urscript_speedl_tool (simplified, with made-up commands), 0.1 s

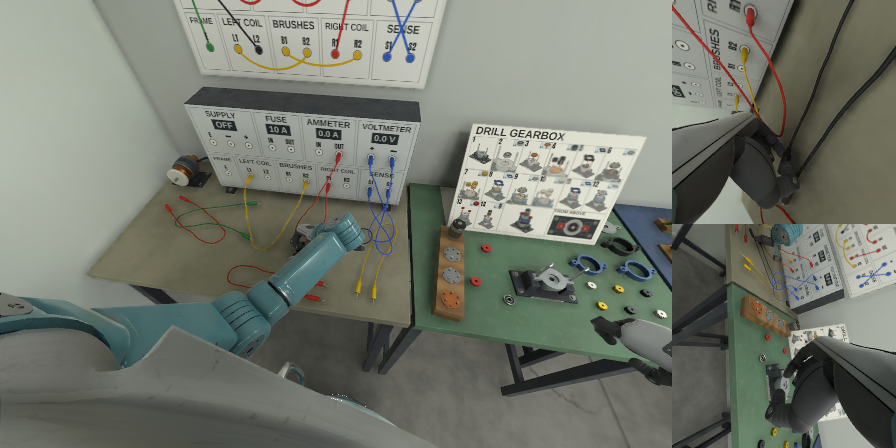R 468 455 104, 35 92 19, -47 0 88, 11, tips 18 28 106, 17 66 108, 6 43 74. L -110 611 389, -47 85 -24, 46 0 -89, 2, tips 18 -34 106, 18 -57 107, 6 -43 69. Base. Head 21 51. Camera 617, 0 77 64, 100 0 0

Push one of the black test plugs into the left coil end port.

right: speedl(in_tool([0.000, 0.000, 0.000, 0.00, 0.00, 0.00]), a=5)
right: rq_move(225)
right: set_thumb([0.000, 0.000, 0.000])
right: set_index([0.000, 0.000, 0.000])
right: set_middle([0.000, 0.000, 0.000])
left: speedl(in_tool([-0.059, -0.018, -0.118, 0.16, 0.01, 0.26]), a=5)
left: rq_move(255)
left: set_thumb([-0.004, 0.021, 0.007])
left: set_index([-0.004, -0.018, 0.011])
left: set_middle([0.000, 0.000, -0.010])
set_base([0.000, 0.000, 0.00])
set_head([0.00, 0.00])
